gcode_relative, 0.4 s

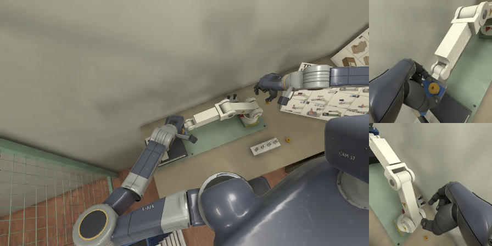R 403 -129 363, 0 0 -100, 91 42 0, 21, tips 15 22 124, 15 72 126, 7 43 74, -10 40 66, -22 39 60. L 422 250 284, 0 -1 -100, -87 50 -1, 22, tips 15 -22 124, 15 -72 126, 6 -44 69, -10 -40 62, -22 -41 55. Base. Camera 98 245 1065, 41 -3 -91, -34 -93 -13

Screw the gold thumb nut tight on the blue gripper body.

T1 G91 G1 X1.3 Y24.9 Z-2.7 A0.0 B0.1 C0.5 S21.0
T2 G91 G1 X1.8 Y5.3 Z14.0
T2 M100 (middle) 0.0 1.5 2.8
T2 M100 (ring) 0.2 -0.2 2.9
T2 M100 (little) 1.1 1.5 3.6
